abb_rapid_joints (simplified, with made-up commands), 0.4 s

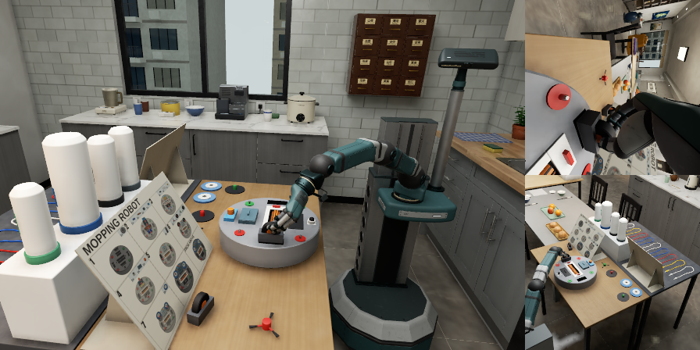R joints 45 54 38 32 -60, 629 -602 992, -2 -71 -70, 100 -3 -1, 12, tips 15 32 124, 24 59 125, 6 59 125. Torso joints 473. Base. Camera 1482 -583 1495, -93 -6 -37, -7 100 2
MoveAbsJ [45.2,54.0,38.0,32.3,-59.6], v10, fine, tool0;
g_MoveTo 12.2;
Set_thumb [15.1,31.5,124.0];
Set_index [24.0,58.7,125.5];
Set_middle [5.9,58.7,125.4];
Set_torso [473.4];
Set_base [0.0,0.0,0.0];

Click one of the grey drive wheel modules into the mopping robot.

MoveAbsJ [45.1,53.9,39.5,31.0,-59.6], v20, fine, tool0;
g_MoveTo 0.5;
Set_thumb [16.1,56.5,114.0];
Set_index [21.0,44.7,119.5];
Set_middle [5.3,46.7,119.9];
Set_base [-0.1,0.0,0.0];
